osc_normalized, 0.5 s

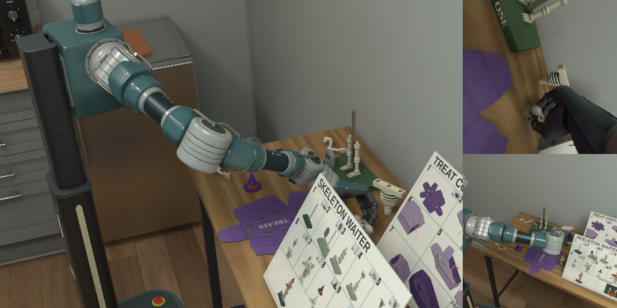R 506 -551 847, 5 -53 -84, 100 8 1, 16, tips 16 33 124, 22 65 125, 3 64 126, -12 58 122, -27 60 110. Base. Camera -353 -1643 1903, 36 78 -51, 88 -47 -8

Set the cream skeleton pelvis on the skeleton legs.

[0.245, 0.377, 0.355, -0.135, 0.052, -0.186, 0.97, 0.000, 0.000, 0.000, 0.000, 0.000, 0.000, 0.000, 0.000, 0.000, 0.000, 0.000, 0.000, 0.000, 0.000, 0.000, 0.000, 0.000, 0.000]
